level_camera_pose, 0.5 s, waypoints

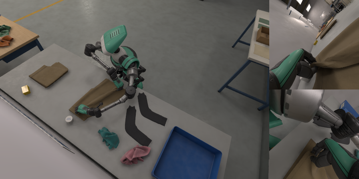R -102 1111 791, -19 98 11, 84 22 -49, 4, tips 16 40 123, 21 59 125, 4 58 125, -12 54 122, -27 56 109. L -422 1120 528, -55 83 2, 74 50 -45, 3, tips 16 -40 122, 21 -59 124, 4 -59 124, -13 -55 122, -28 -57 109. Base. Camera 1161, 4 82 57, 100 -5 0
R474778448481598511584522451004t500500500i500500500m500500500r500500500l500500500 L394780382445583502574550455003t500500500i500500500m500500500r500500500l500500500 B500500500

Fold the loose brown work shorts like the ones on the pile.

R475778448482598511584521451016t500492501i500502500m500504500r500508500l500508500 L395779382447585501575547455019t499511502i500495501m500496501r500492500l500491500
